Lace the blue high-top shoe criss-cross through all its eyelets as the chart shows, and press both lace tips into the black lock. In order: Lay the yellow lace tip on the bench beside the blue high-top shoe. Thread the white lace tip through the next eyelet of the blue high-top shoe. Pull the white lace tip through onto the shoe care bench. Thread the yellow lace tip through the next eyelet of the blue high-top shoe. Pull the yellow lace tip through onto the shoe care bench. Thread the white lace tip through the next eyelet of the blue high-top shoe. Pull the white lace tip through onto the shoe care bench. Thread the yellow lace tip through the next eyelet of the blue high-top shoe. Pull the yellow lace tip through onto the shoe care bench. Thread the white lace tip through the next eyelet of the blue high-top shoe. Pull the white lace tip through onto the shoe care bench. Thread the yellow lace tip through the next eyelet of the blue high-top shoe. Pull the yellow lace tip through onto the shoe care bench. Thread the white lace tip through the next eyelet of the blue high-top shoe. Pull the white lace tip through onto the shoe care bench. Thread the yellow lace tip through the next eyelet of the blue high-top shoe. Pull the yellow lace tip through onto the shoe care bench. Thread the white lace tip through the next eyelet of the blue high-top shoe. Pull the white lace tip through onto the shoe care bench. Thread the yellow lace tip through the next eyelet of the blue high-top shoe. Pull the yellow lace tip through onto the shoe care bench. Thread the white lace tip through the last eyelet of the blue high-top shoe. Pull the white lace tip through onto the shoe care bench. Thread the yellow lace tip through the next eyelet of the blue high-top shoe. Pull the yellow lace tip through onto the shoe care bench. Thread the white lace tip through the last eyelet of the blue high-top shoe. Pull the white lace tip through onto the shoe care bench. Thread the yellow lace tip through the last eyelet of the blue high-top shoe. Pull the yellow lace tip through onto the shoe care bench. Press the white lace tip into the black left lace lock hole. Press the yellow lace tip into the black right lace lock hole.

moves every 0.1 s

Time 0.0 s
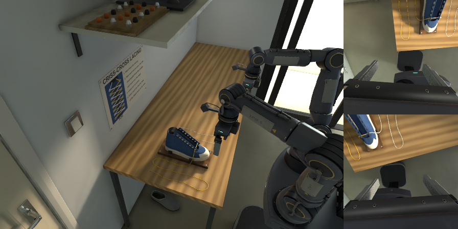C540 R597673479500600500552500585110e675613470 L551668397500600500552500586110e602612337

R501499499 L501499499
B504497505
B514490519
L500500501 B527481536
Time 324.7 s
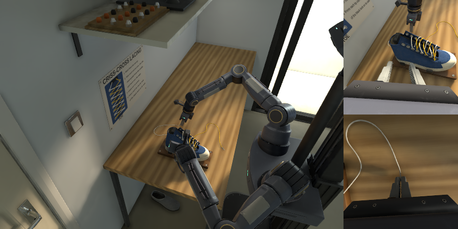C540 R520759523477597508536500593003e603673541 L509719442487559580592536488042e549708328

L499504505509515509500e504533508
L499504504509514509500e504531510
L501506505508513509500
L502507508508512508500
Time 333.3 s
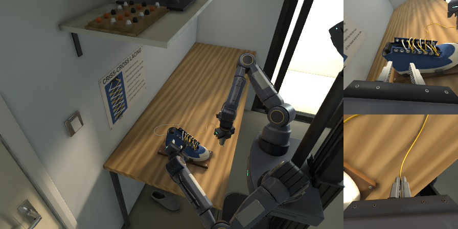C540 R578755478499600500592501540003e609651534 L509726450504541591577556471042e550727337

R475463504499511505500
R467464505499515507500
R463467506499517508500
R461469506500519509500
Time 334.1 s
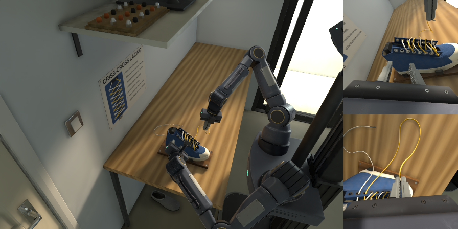C540 R549728483479598504598521496003e615639528 L509726450504541591577556471042e550727337

R462469506500518509500e493495490
R463471505500517509500e490498491
R464475501500515508500
R467483493500512506500
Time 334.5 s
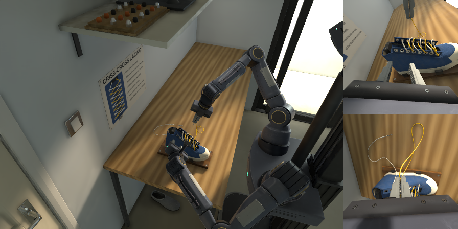C540 R533717485469595510591532473003e611637524 L509726450504541591577556471042e550727336

R470492484500508504500
R475502476500504502500
R478509472
R483510474500500501500e472514486
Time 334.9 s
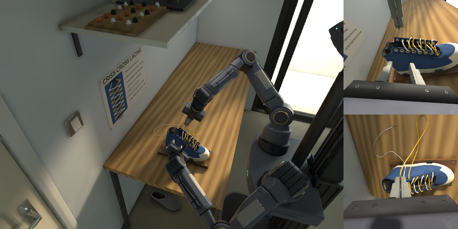C540 R522716476468594513587535466003e599640517 L509726450504541591577556471042e550727336

R487509479
R492506486
R496503493
R499501497
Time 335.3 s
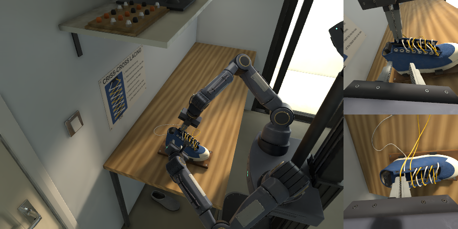C540 R517719470467593513587535466003e592644514 L509726450504541591577556471042e550727336

R500500500
hold
hold
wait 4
R502499500
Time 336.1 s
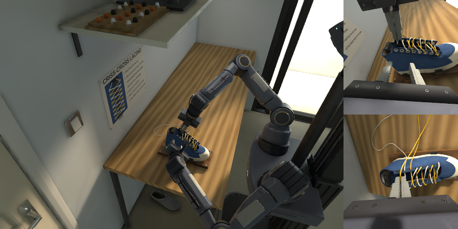C540 R517720469467593513587536466003e592644514 L509726450504541591577556471042e550727336

hold
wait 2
R500501501 L501499500500500500494
R499503501
R498505501
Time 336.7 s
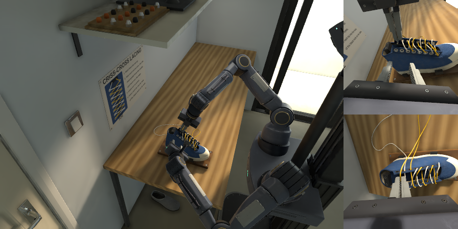C540 R517720470467594513587535466003e592644514 L509726450504541591577556471036e550727336

R497507501 L501499500500500500494
R498508501
R500508500 L501499500500500500494
R503507499
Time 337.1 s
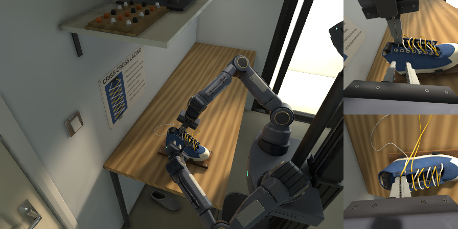C540 R516723470467593513587535466003e591645513 L509726450504541591578556471024e550727336

R505506498 L502500500500500501494
R505504498
R504503499 L502499501500500500495
L502499504
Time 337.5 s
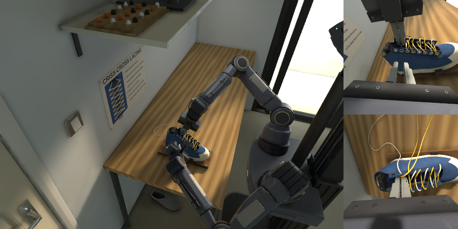C540 R517726469467593513587536466003e590646513 L510726450504541591577556471013e551727336

L504499509
R501499499 L506500514499501500500
R500499497 L508500518e494501512
R499499495 L508500517
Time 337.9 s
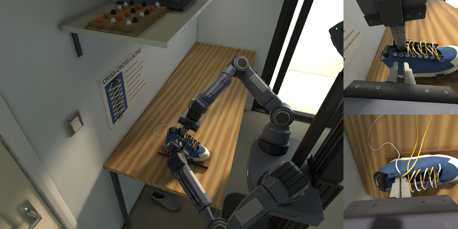C540 R517726469467593513587535466003e590646513 L511726455505542591577556470013e549727339

R499499493 L507500514
R499499492 L505499510
R498499493 L503499506
R498499495e495505498
